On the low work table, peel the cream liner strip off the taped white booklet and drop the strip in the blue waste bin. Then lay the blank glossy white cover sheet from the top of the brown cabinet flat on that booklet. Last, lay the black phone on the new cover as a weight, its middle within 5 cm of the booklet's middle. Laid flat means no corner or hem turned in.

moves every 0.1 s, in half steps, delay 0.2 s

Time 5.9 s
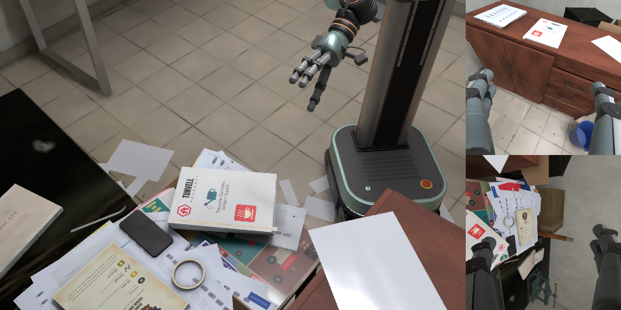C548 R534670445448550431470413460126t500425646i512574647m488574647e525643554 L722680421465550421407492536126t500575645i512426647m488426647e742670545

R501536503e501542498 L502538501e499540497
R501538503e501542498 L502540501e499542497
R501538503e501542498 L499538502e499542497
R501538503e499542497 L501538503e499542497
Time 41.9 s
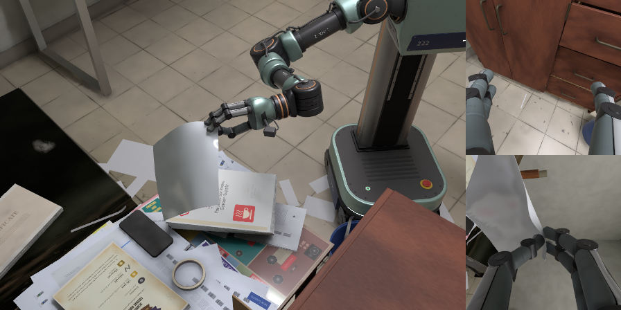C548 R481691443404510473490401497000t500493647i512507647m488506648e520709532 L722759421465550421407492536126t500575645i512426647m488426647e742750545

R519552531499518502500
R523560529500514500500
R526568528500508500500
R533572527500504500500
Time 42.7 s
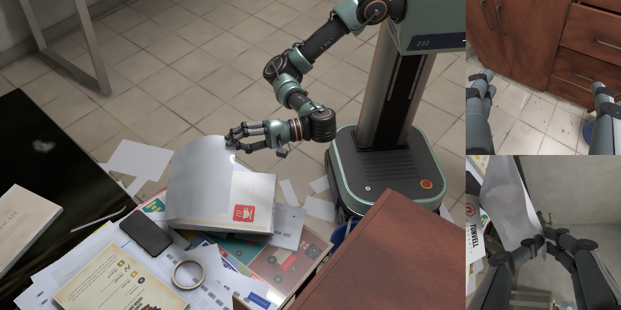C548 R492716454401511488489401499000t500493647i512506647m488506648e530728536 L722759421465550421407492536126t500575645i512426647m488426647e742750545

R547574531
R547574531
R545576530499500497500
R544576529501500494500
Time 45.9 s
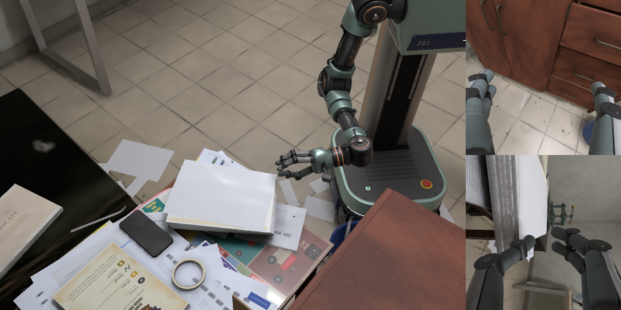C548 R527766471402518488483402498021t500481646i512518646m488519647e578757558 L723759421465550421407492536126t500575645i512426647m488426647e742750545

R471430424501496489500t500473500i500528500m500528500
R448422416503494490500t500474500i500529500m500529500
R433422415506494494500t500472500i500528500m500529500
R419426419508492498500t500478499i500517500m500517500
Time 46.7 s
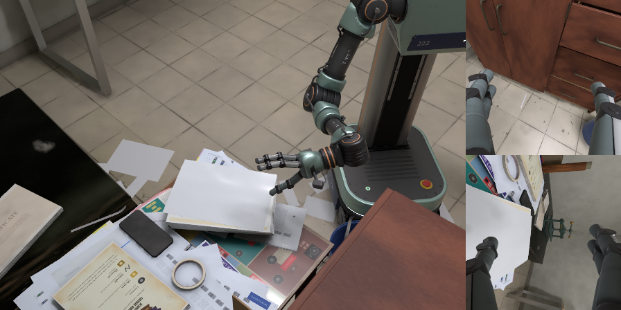C548 R515741444405527483474404492125t500428646i512569647m488570647e559748527 L723759421465550421407492536126t500575645i512426647m488426647e742750545

R394446439508488502500
R392444440506488501500
R393446445506486501500
R392446447506484501500
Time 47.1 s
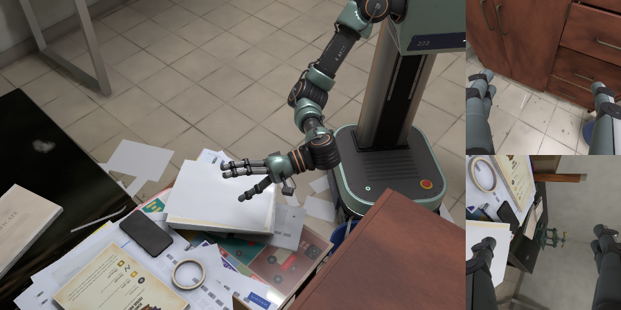C548 R490728428406527479476404483126t500425645i512575646m488574647e547735516 L723759421465550421407492536126t500575645i512426647m488426647e742750545

R390446450504484500500
R388444454504482500500
R391446458503480502500
R402450466501478503500
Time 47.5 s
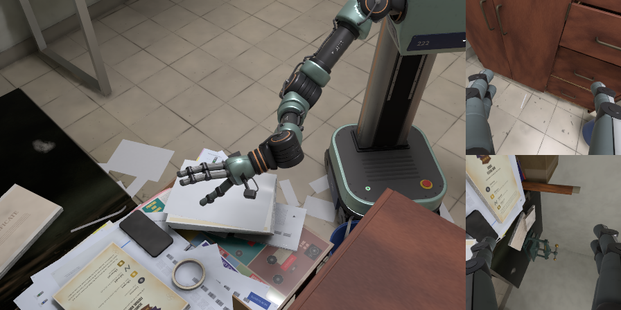C548 R467716416409529471478405477126t500425645i512575646m488574647e540721507 L722759421465550421407492536126t500575645i512426647m488426647e742750545

R414454473499478502500
R437464481499482502500
R460476489499486502500
R481486494
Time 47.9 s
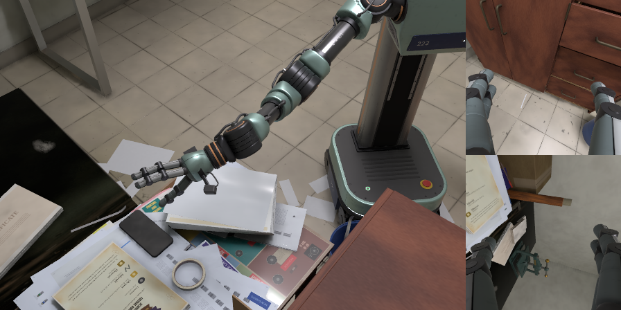C548 R445706408413529459482406472126t500425645i512575646m488574647e537704499 L722759421465550421407492536126t500575645i512426647m488426647e742750545

R497494498
hold
hold
hold
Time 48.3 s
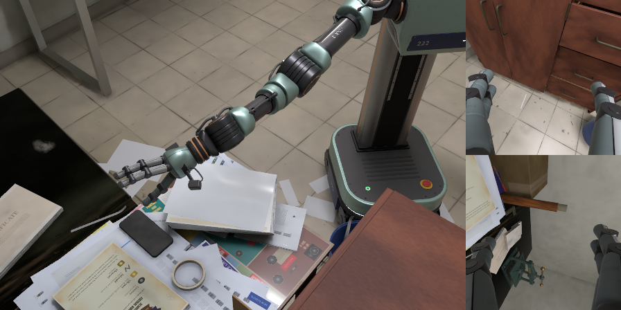C548 R439703406416528454484405472126t500425645i512575646m488574647e536696496 L722759421465550421407492536126t500575645i512426647m488426647e742750545

hold
hold
R505496503
hold
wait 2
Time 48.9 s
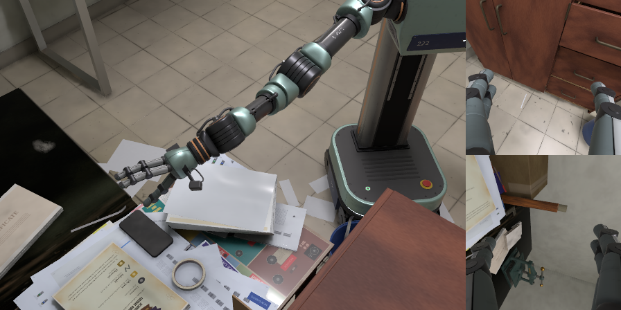C548 R440703406416528454484405472126t500425645i512575646m488574647e536696496 L722759421465550421407492536126t500575645i512426647m488426647e742750545

R503498504 L501500503
R503504504e500510500 L502508501e499510497
R501516503e501520498 L502518501e499522497
R501526503e501530498 L502528501e499532497
R502534501e501538498 L501536503e498538499
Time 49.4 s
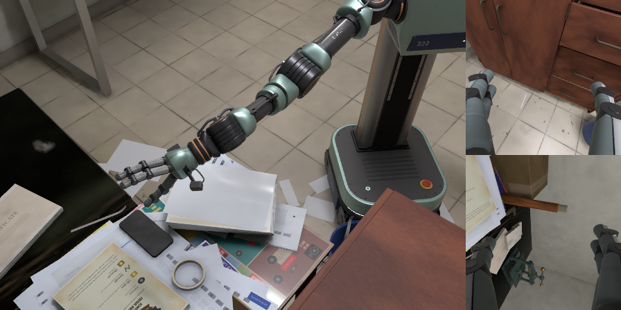C548 R440704406416528454484405472126t500425645i512575646m488574647e536698496 L722760421465550421407492536126t500575645i512426647m488426647e742751545

R503542502e501544498 L501544503e497544498
R503552504e503548499 L501554503e496548500
R503550504e502548501 L500550500e496546500
R501546503e501544498 L500546500e497544498
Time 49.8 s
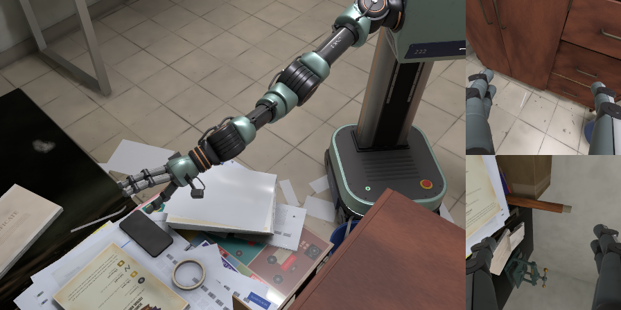C548 R440712406416528454484405472126t500425645i512575646m488574647e536705496 L722768421465550421407492536126t500575645i512426647m488426647e742759545

R502540501e501542498 L502542501e498544499
R503538502e501542498 L502542501e500544500
R503540502e501544498 L501544503e498544499
R501536503e501542498 L501540503e499542497
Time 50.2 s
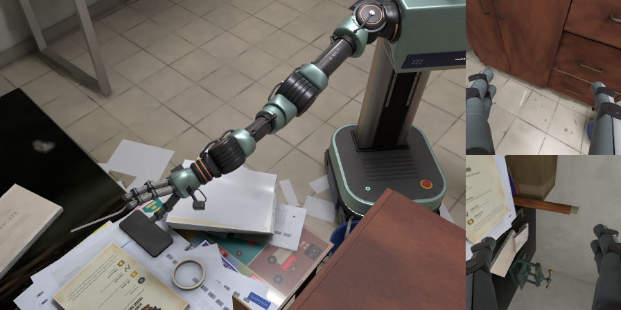C548 R439723406416528454484405472126t500425645i512575646m488574647e536715496 L722779421465550421407492536126t500575645i512426647m488426647e742769545

R501538503e501542498 L501540503e501544498
R503540504e500544500 L502540501e499544497
R503542504e500546500 L502544501e498544499
R501540503e501542498 L502542501e498542499
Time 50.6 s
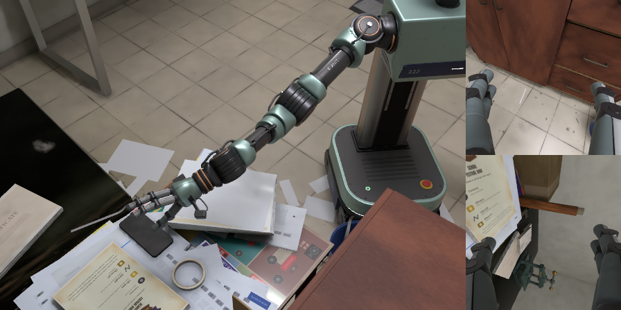C548 R440732406416528454484405472126t500425645i512575646m488574647e536724496 L722788421465550421407492536126t500575645i512426647m488426647e742778545

R501540503e501542498 L502542501e498544499
R502540501e501542498 L502542501e499544497
R503540502e501544498 L502542501e498544499
R503540502e501544498 L501542503e498544499
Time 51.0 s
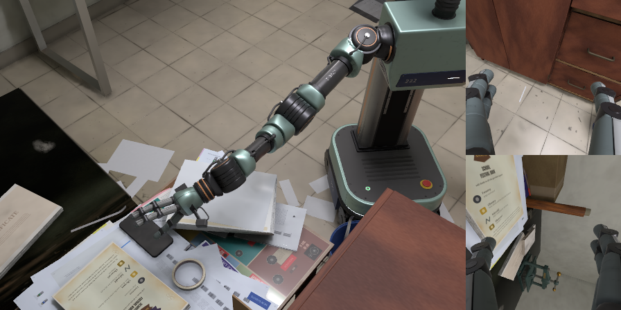C548 R439742406416528454484405472126t500425645i512575646m488574647e536734497 L722798421465550421407492536126t500575645i512426647m488426647e742787545

R501540503e501544498 L499542502e498544499
R501538503e501542498 L500540500e499544497
R502538501e501542498 L500540500e499542497
R502536501e501542498 L501540503e501542498
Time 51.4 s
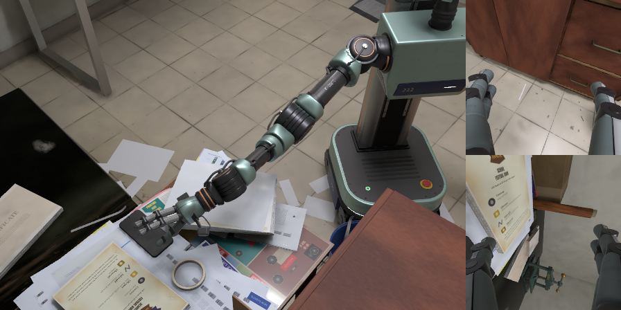C548 R440751406416528454484405472126t500425645i512575646m488574647e536743496 L722807421465550421407492536126t500575645i512426647m488426647e742797545

R503530502e501542498 L501534503e502542497
R503518504e500530500 L502520501e502530497
R501510503e500516500 L502508501e501516498
R501500503
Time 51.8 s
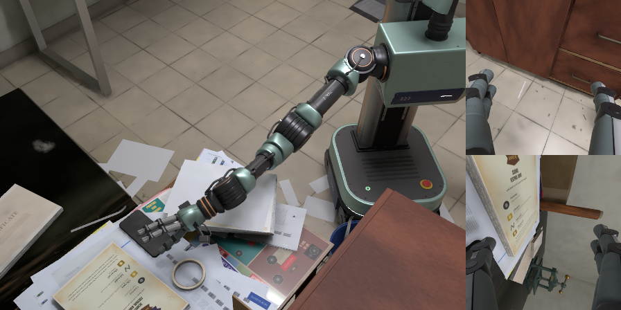C548 R440759406416528454484405472126t500425645i512575646m488574647e536752496 L722816421465550421407492536126t500575645i512426647m488426647e742806545

hold
hold
hold
R501500503
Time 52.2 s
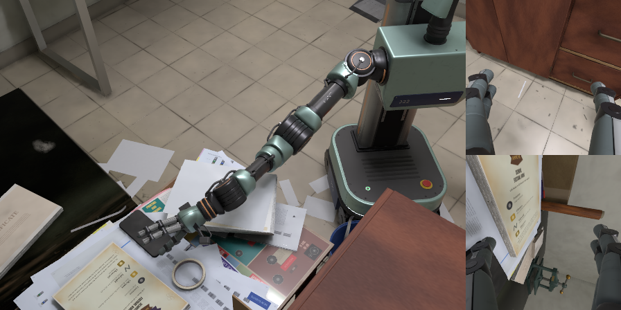C548 R440760406416528454484405472126t500425645i512575646m488574647e536754496 L723817421465550421407492536126t500575645i512426647m488426647e742808545

R502504501
R502506501
R503508502
R503510502
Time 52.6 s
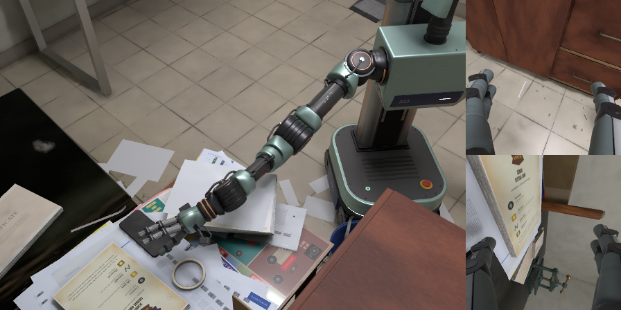C548 R440761406416528454484405472126t500425645i512575646m488574647e536754496 L722817421465550421407492536126t500575645i512426647m488426647e742808545

R502510501
R502508501499498502500
R501508503
R501508503500500500500
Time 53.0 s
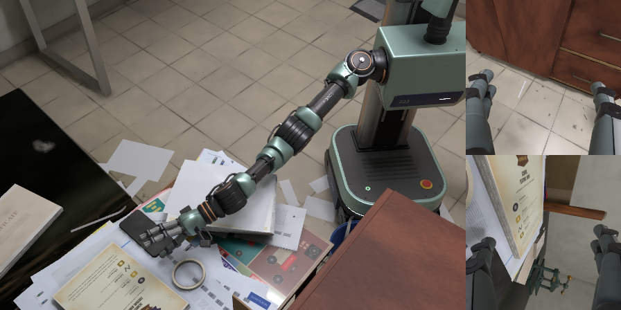C548 R440764406416528454484405472126t500425645i512575646m488574647e537755496 L722817421465550421407492536126t500575645i512426647m488426647e742808545

R502506501
R502506501
R501506503
R503506504
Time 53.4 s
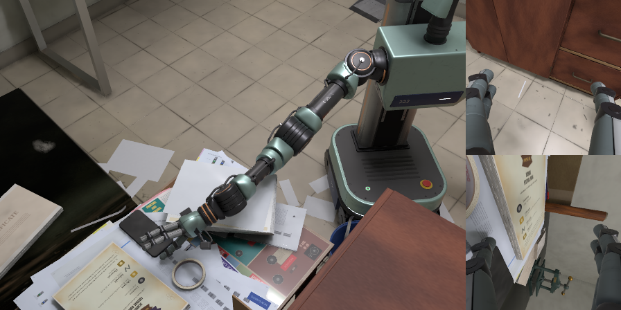C548 R440766406416527453485405472126t500425645i512575646m488574647e537756496 L722817421465550421407492536126t500575645i512426647m488426647e742808545

R503504504
R501502503
R501502503
hold
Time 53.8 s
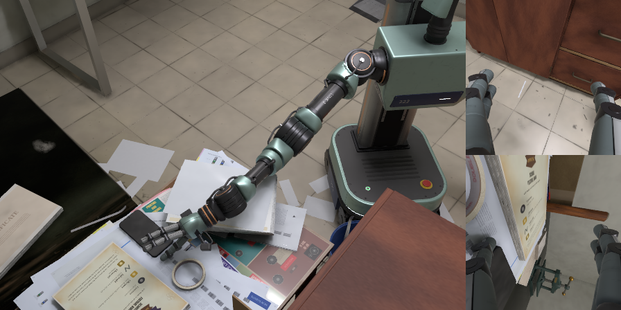C548 R440768406416527453485405472126t500425645i512575646m488574647e537756497 L722817421465550421407492536126t500575645i512426647m488426647e742808545

R501496503
R502496501
Rt500498499
Rt500499500
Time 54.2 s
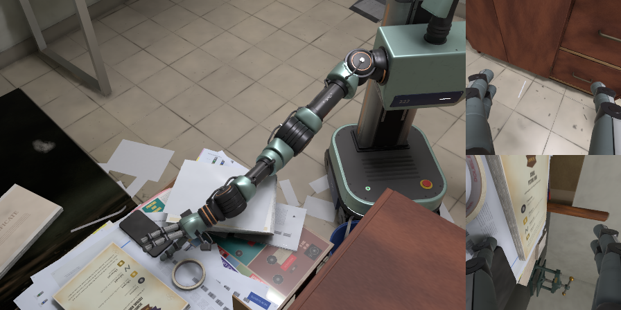C548 R440768406416528453485405472126t500426646i512575646m488574647e537756496 L722817421465550421407492536126t500575645i512426647m488426647e742808545

hold
Rt500499500
hold
Rt500498499
R497496505498498499500
R487494516497496496500
R477494526497492494500t500498499
R470494534496490491500
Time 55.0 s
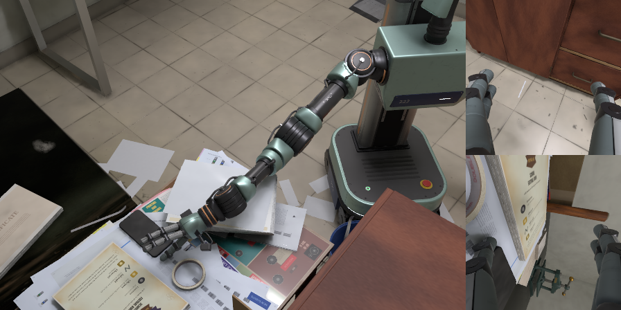C548 R440768406416528453485405472126t500425646i512575646m488574647e537756497 L722817421465550421407492536126t500575645i512426647m488426647e742808545

R467494539496488491500t500499500
R463496541496486491500
R462496540494486490500
R462496540494486490500
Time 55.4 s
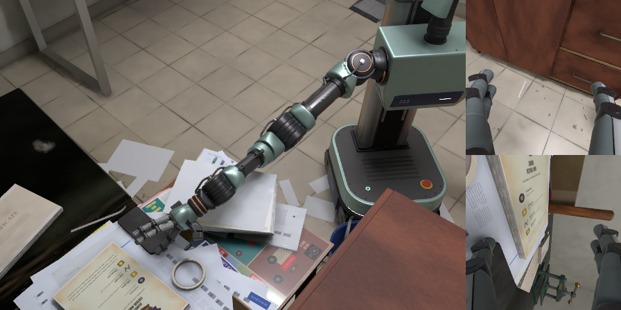C548 R435768411420531448481406473126t500424645i512575646m488574647e531757503 L723817421465550421407492536126t500575645i512426647m488426647e742808545

R465496538496488491500
R472494535498490492500t500500499
R479494525497492494500
R490496513
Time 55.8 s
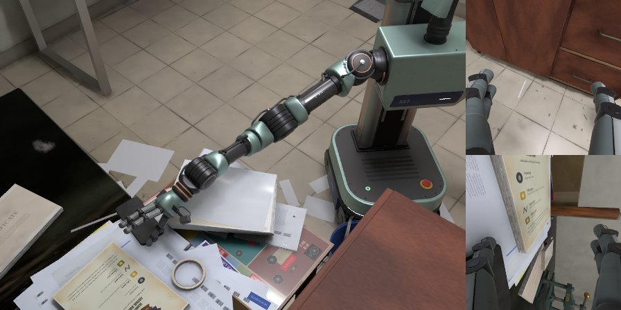C548 R426768419429534438476406475126t500425646i512575646m488574647e525754509 L722817421465550421407492536126t500575645i512426647m488426647e742808545

R499496506
hold
Rt500499500
hold
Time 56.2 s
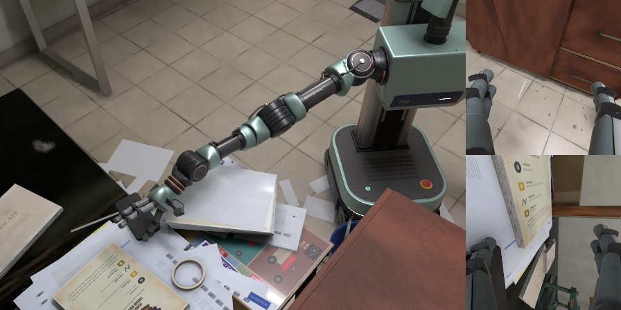C548 R423767422433535435474407476126t500425645i512575646m488574647e524751511 L722817421465550421407492536126t500575645i512426647m488426647e742808545

hold
R502490501 L502492501
R502478501e501480498 L502478501e499482497
R503464504e501466498 L502466501e498466499
R503458504e500460500 L501460503e496458500
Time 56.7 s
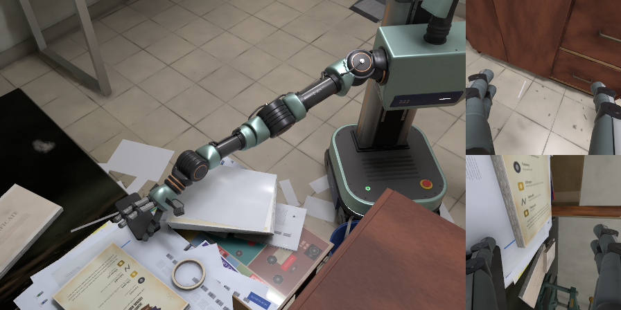C548 R423766422433536435474407476126t500425645i512575646m488574647e524751511 L723816421465550421407492536126t500575645i512426647m488426647e742808545

R503470502e501470498 L499472502e496470500
R503486499
hold
hold
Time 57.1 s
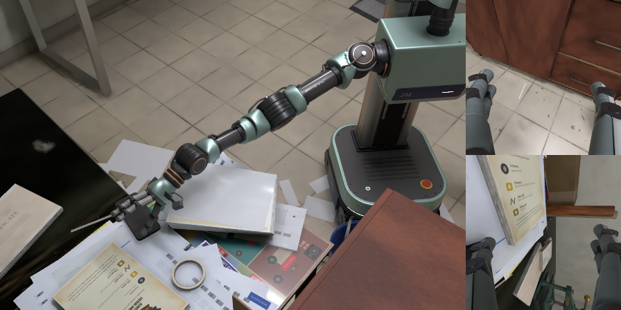C548 R423760422433536435474407475126t500425645i512575646m488574647e524744511 L722809421465550421407492536126t500575645i512426647m488426647e742801545

hold
hold
R499498527509498496500t500506500i500494500m500495500 L502498501
R497498551521496491500t500513500i500487500m500488500
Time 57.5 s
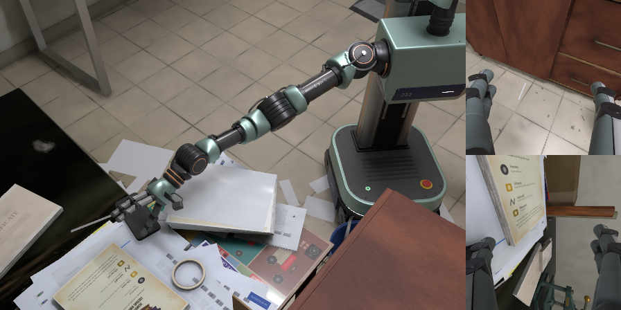C548 R423760422433536435474407475126t500425645i512575646m488574647e524743510 L722809421465550421407492536126t500575645i512426647m488426647e742801545

R497498567527496488500m500488500
R500502571527496488500t500510500i500489500m500489500
R498508574527496488500t500507500i500489500m500489500
R494510577527496488500t500506500i500488500m500489500
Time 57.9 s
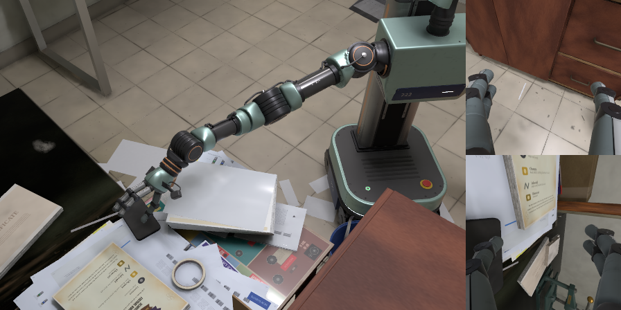C548 R422761431436547439470412463111t500435646i512563647m488564647e521743517 L722809421465550421407492536126t500575645i512426647m488426647e742801545

R492514576525498489500t500505500i500489500m500489500
R490520572522498489500t500506500i500489500m500489500
R485528567518498492500t500507500i500488500m500489500
R481534563513498493500t500508500i500488500m500489500
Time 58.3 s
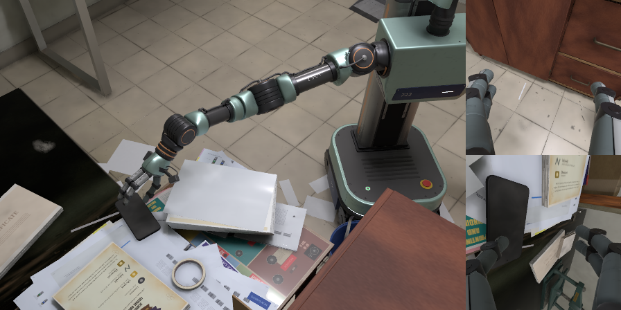C548 R421765448443565450463425445089t500444646i512550647m488550647e516741525 L722809421465550421407492536126t500575645i512426647m488426647e742801545

R478542556505498496500t500509500i500488500m500488500
R477546546496498500500t500509500i500488500m500488500
R474542534486498504500t500509500i500488500m500488500
R475532525481500505500t500508500i500495500m500493500
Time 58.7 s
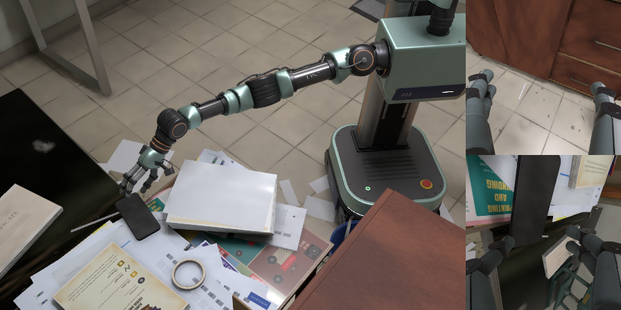C548 R416773460447570453461430440067t500453646i512536647m488537647e515739530 L722809421465550421407492536126t500575645i512426647m488426647e742801544

R476524519476500507500t500507500i500494500m500494500
R477526517472502510500t500502499i500497499m500497499
R475530520469506510500t500503499i500496499m500496499
R478528522473508508500t500506499i500494499m500494499
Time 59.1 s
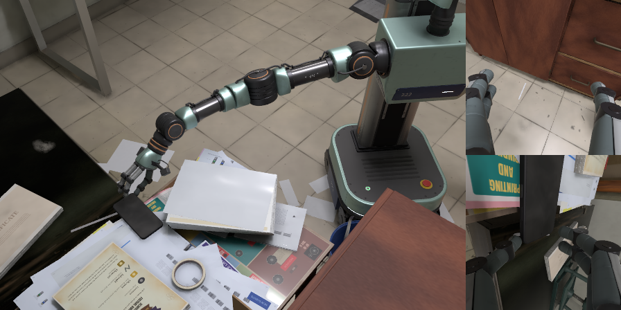C548 R411780465444562445464422448050t500461646i512528647m488528647e513740536 L722809421465550421407492536126t500575645i512426647m488426647e742801544

R484522516478508506500t500507499i500494499m500494499
R492512510486506504500t500501501i500501501m500500501
Rt500504501i500503501m500502501
Rt500504501
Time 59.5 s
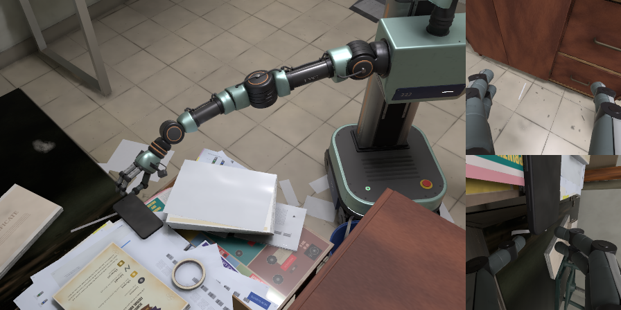C548 R406786469437546437467411467037t500467644i512522646m488522646e514744538 L722809421465550421407492536126t500575645i512426647m488426647e742801544

hold
Rt500505500
Rt500512496i500491497m500491497
Rt500502500i500500499m500501500
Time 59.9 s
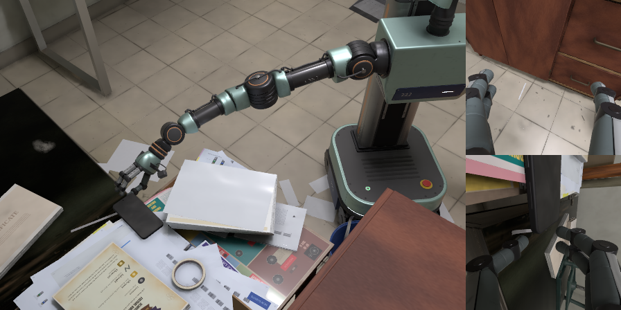C548 R406787469437545437468411468037t500471646i512525647m488524647e514745538 L722809421465550421407492536126t500575645i512426647m488426647e742801544

Ri500501500
hold
Rm500502500
hold
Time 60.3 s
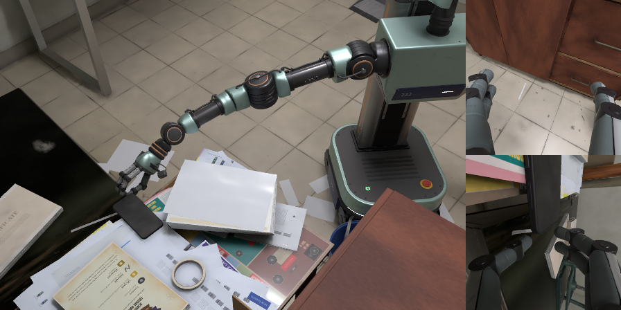C548 R406787469437546437467411468031t500475645i512523646m488524647e514745538 L722809421465550421407492536126t500575645i512426647m488426647e742801544

hold
R501498489497504505500
R502498476493510508500
R509498471494508506500
R517494473497504505500
R523494476
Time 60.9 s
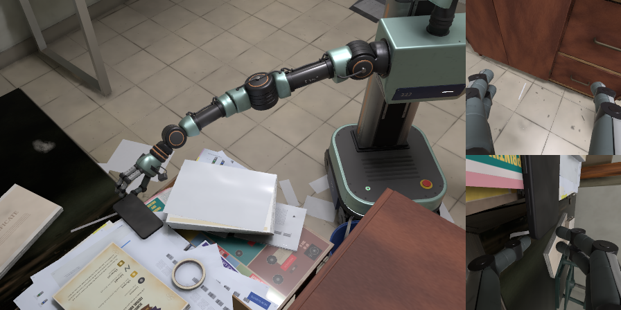C548 R406787466434543438469410471034t500474645i512524646m488525646e514747538 L722809421465550421407492536126t500575645i512426647m488426647e742801544

R524496477
R517496486498500499500
hold
R502496501
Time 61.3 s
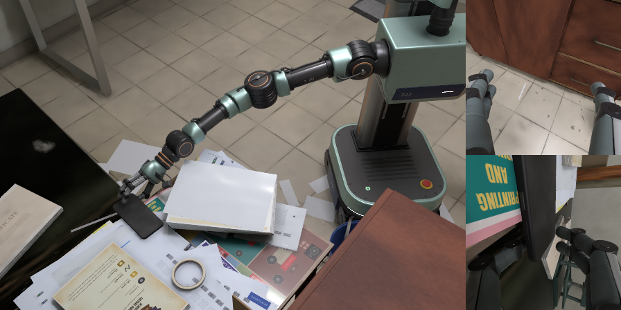C548 R410787461432540439471408472034t500474645i512524646m488525646e514746540 L722809421465550421407492536126t500575645i512426647m488426647e742801544

Rt500504500i500496500m500496500
Rt500505500
Rt500505500i500495500m500496500
Rt500505500i500495500m500496500
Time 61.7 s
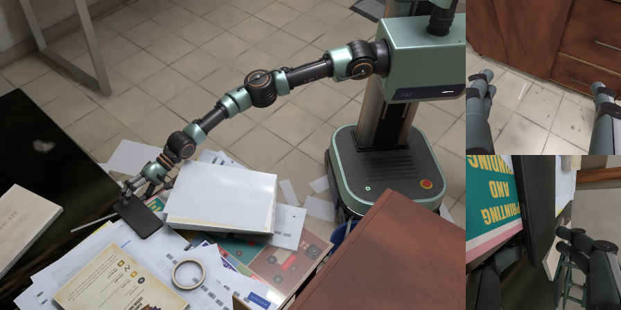C548 R410787460432540439470408473033t500474645i512524646m488524646e514746541 L722809421465550421407492536126t500575645i512426647m488426647e742801544

Rt500505500i500496500m500496500
Rt500505500i500495500m500496500
Rt500505500i500495500m500496500
Rt500505500m500496500
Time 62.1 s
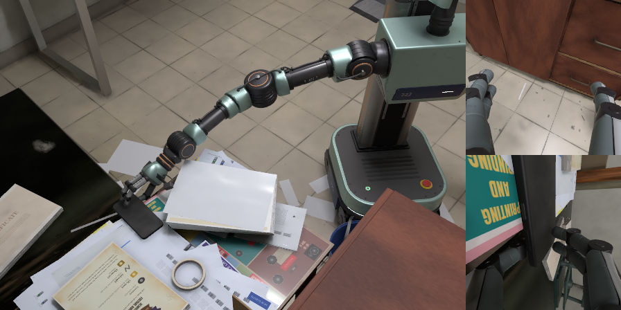C548 R410787460432540439470408473021t500481645i512518646m488519646e514746541 L722809421465550421407492536126t500575645i512426647m488426647e742801544

Rt500505500i500495500m500496500
Rt500503500i500495500m500496500
Rt500499500i500495500m500496500
Ri500500499m500495500
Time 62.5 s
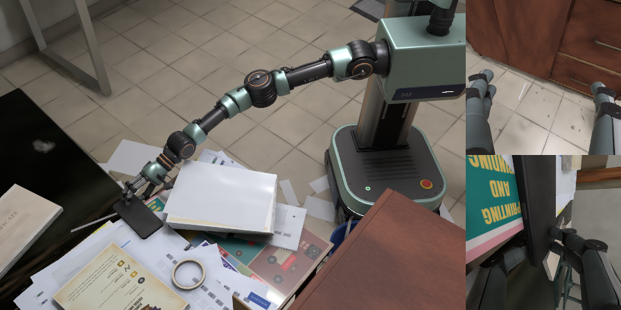C548 R410787460432540439470409473011t500486646i512514647m488515646e514746541 L722809421465550421407492536126t500575645i512426647m488426647e742801544

Ri500501499m500495500
Rt500502499i500499499m500500499
Rt500514494i500489496m500492496
Rt500526487i500480492m500483492
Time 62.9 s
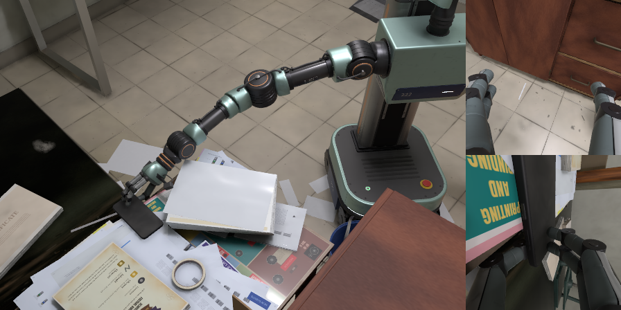C548 R410787460432540439470408473011t500484646i512513646m488511647e514746541 L722809421465550421407492536126t500575645i512426647m488426647e742801544

Rt500532480i500474487m500475487
Rt500530481
Rt500529482
R499488506
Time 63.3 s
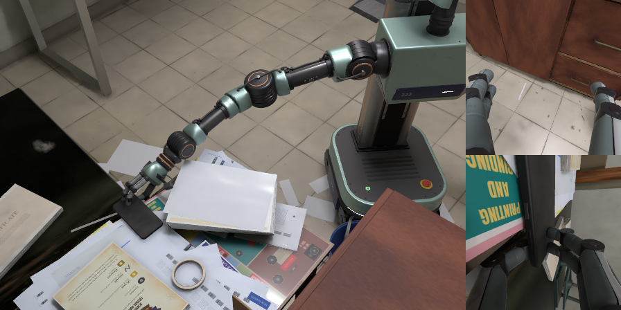C548 R410786460432540439470408473005t500488645i512511646m488510646e514746541 L722809421465550421407492536126t500575645i512426647m488426647e742801544

R497476510
R495466509
R499464506
R501472503
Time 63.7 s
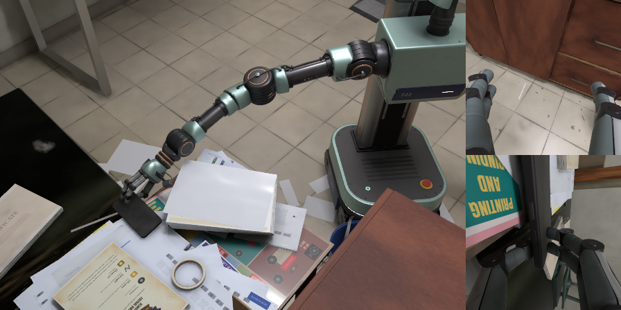C548 R410784461432540439470408473004t500489644i512510646m488510646e513743541 L722809421465550421407492536126t500575645i512426647m488426647e742801544

Rt500526485i500475487m500475487
hold
hold
hold
R501488503 L502492501
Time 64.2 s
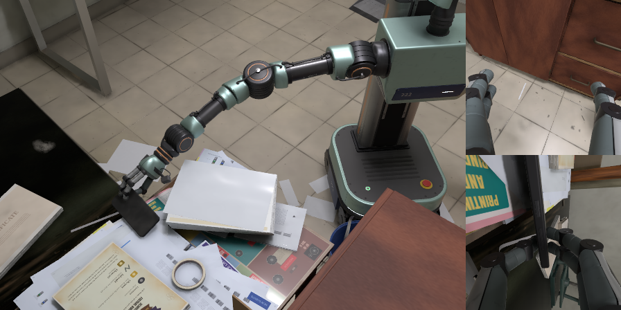C548 R409780461432540439470409473003t500490643i512510646m488511646e512738542 L722809421465550421407492536126t500575645i512426647m488426647e742801544

R501480503e500486500 L502482501e500484500
R503466502e500474500 L502472501e497470501
R503456502i500475486m500474485e500462500 L501462503e497460501
R503450504e498448499 L501454503e500458500
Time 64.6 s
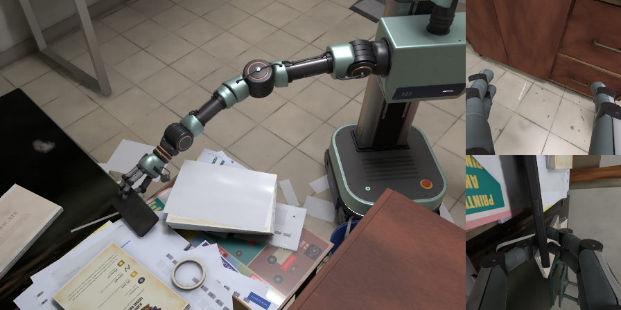C548 R409779461432541439470409473003t500490643i512509646m488511646e512736542 L722808421465550421407492535126t500575645i512426647m488426647e743799544

R503442504e499438497 L502446501e502458497
R503440502e499440497 L502444501e502454497
R505450503e500454500 L502454501e498456499
R503450502e500456500 L501454503e498456499
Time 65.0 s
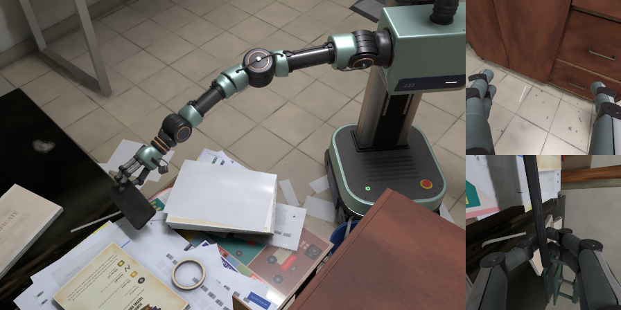C548 R409767461432540439470409473003t500490643i512509646m488511646e512725542 L722796421465550420407492535126t500575645i512426647m488426647e743790544

R503450502e500458500 L501454503e498456499
R503448502t500525486e500458500 L502454501e498456499
R503448504e500454500 L502450501e499454497
R503450504e500454500 L502452501e499456497
